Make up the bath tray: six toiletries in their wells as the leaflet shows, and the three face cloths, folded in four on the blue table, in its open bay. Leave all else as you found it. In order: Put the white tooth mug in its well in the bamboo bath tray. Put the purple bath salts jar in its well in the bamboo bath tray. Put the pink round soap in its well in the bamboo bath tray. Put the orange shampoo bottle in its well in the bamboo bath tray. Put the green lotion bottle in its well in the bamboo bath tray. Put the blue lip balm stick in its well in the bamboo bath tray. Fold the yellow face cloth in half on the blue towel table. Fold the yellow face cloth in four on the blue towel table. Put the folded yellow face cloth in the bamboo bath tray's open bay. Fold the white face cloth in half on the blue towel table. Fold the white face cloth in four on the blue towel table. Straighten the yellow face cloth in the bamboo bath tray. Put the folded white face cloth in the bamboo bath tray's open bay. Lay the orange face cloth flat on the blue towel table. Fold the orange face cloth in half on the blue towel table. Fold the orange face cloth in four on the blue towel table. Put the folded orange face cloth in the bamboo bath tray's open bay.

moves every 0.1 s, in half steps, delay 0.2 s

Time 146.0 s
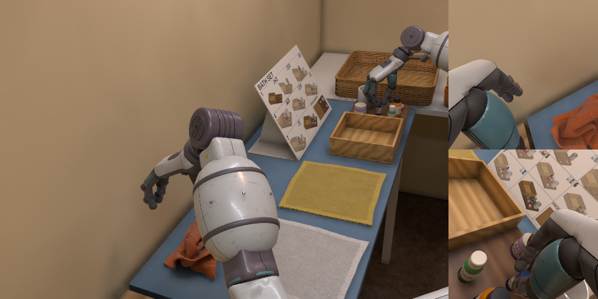C531 R630706668500600500400500491010t522542654i530571654m505574655e732666594 L465668471501600501592500461119t522514652i530370654m506370654e518672365

Rt500498500i500502500m500502500
Rt500494500i500507500m500506500
Ri500508501
hold
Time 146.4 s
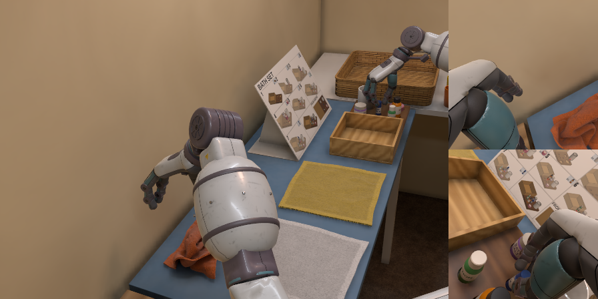C531 R630707668500600500400500491017t522539653i530574654m505578654e732666594 L465668471501600501592500461119t522514652i530370654m506370654e518672365

hold
hold
hold
Ri500501500
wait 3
R500482500
R498462499
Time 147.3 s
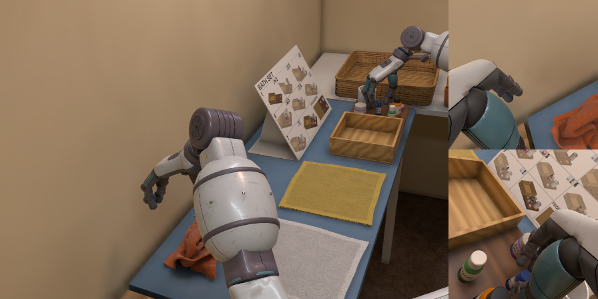C531 R630707668500600500400500491026t522535653i530581655m505581655e732666594 L465668471501600501592500461119t522514652i530370654m506370654e518672365

R498438499
R497426494
R487426479500502500500
R472440459500506500500
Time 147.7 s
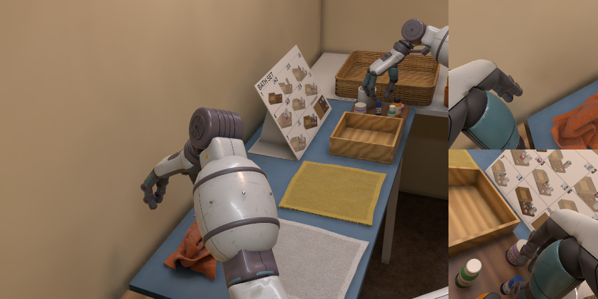C531 R630696668500600500400500491026t522535653i530581655m505581655e731665595 L465668471501600501592500461119t522514652i530370654m506370654e518672365

R461464442500512500500
R455484434500516500500e514508492
R451496427498516499500e517506489
R449498426498516499500e514502492
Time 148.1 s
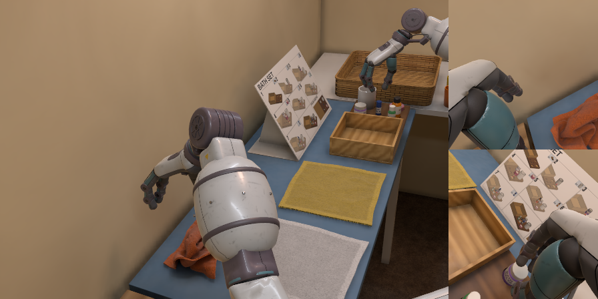C531 R623687658500600501400500499026t522535653i530581655m505581655e732666594 L465668471501600501592500461119t522514652i530370654m506370654e518672365

R449498426499516502500
R451498427499516502500
R453498428499514502500
R452498430500514500500
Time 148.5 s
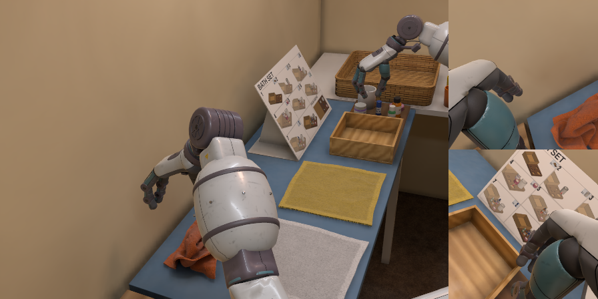C531 R613687643500600500401500510026t522535653i530581655m505581655e734666593 L465668471501600501592500461119t522514652i530370654m506370654e518672365

R460500441500512500500
R470500458499508502500
R485500478499504502500
hold
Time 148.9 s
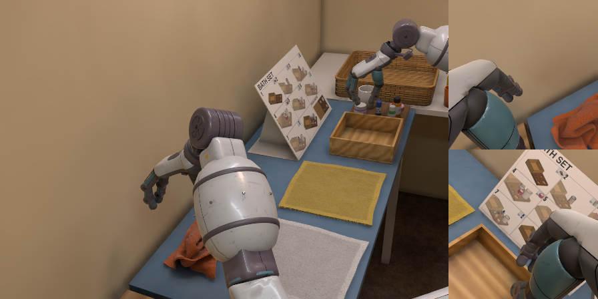C531 R605687632501600501402500518026t522535653i530581655m505581655e733666593 L465668471501600501592500461119t522514652i530370654m506370654e518672365

hold
hold
hold
hold
